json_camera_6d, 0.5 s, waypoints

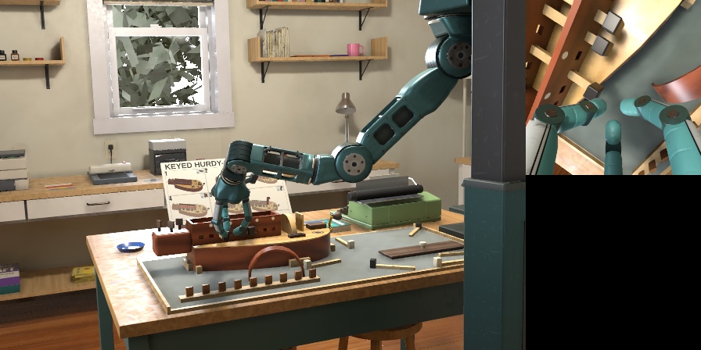R -88 144 1594, -5 92 38, 36 37 -86, 19, tips 0 -18 151, 16 9 152, -16 9 151. Base. Camera 503, -3 -99 -14
{"arm": {"position": [-0.088, 0.144, 1.594], "rotation": [0.932, -0.097, 0.348, 0.358, 0.372, -0.856], "gripper": 0.019, "thumb": [0.000, -0.018, 0.151], "index": [0.016, 0.009, 0.152], "middle": [-0.016, 0.009, 0.151]}, "base": [0.000, 0.000, 0.000]}

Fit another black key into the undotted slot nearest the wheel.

{"arm": {"position": [-0.092, 0.158, 1.607], "rotation": [0.932, -0.100, 0.348, 0.359, 0.383, -0.851], "gripper": 0.023, "thumb": [0.000, -0.020, 0.153], "index": [0.017, 0.010, 0.153], "middle": [-0.017, 0.010, 0.152]}, "base": [0.000, 0.000, 0.000]}
